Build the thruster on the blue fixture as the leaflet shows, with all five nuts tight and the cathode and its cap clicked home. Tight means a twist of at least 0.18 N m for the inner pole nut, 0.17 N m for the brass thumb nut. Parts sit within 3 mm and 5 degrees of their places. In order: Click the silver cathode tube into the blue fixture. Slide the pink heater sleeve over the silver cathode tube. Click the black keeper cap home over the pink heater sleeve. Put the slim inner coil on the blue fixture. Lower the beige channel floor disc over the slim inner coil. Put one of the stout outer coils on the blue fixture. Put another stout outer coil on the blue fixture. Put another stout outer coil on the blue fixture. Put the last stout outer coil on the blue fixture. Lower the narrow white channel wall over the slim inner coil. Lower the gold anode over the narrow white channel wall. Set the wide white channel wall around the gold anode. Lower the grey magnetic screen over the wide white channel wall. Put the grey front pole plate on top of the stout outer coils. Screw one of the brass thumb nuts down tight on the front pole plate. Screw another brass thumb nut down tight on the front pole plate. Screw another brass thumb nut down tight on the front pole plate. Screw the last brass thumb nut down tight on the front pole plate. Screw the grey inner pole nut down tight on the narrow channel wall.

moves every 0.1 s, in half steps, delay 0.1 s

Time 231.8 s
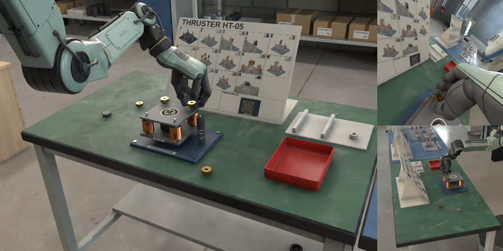C529 R496614496501600501590500457016t520537648i531572651m508572650r487552567e439555424

R498502499498582503500
R498502499498580503500
R498502499499578502500
R498502499499558502500t499509498i499494498m500495498
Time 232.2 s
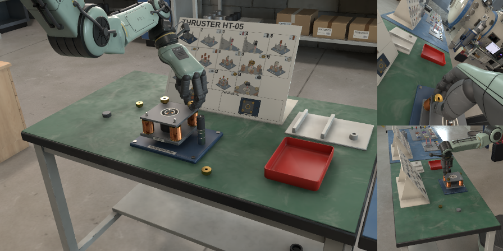C529 R496615496501600500549500413016t520537648i531572651m508572650r487552567e447543442

R498500499499526502500
hold
hold
Ri499496499m500496499
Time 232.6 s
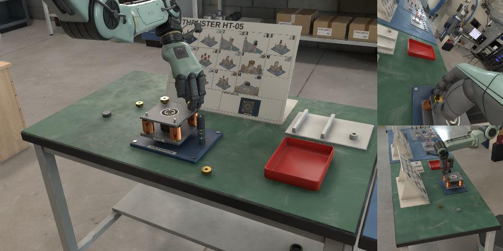C529 R496614496501600500538500407016t520536648i531571650m508572649r487552567e449540445

R499502502t500505499i500498499m500498499
R498502503502496501500t500499500i499500500m499500500
Ri500501500m500501500
R499500502500490500500
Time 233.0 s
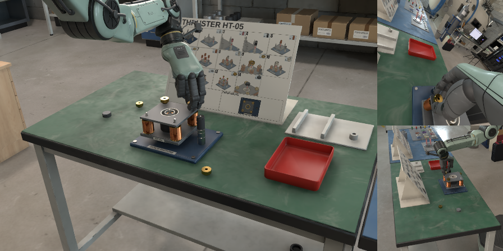C529 R496614496500600500539500408019t520535649i531573651m508573650r487552567e449540445

R498500503500464500500t500499500i500501500m500501500
R498500503500436500500t500498500m500502500
R497500501501422498500t500495500i499505499m500506499r500499501
R498500499503416499500i499507499m500508500r500498505
